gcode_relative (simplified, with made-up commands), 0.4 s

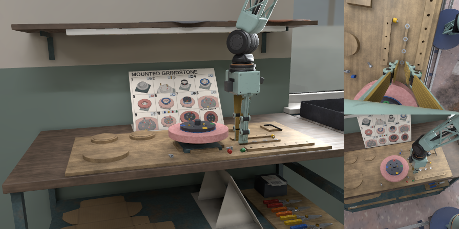R 545 356 47, 0 -1 -100, -100 1 0, 23. Base. Camera -508 852 381, 95 -21 -21, -23 -97 -3

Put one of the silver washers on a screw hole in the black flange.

G91 G1 X0.1 Y0.7 Z-5.2
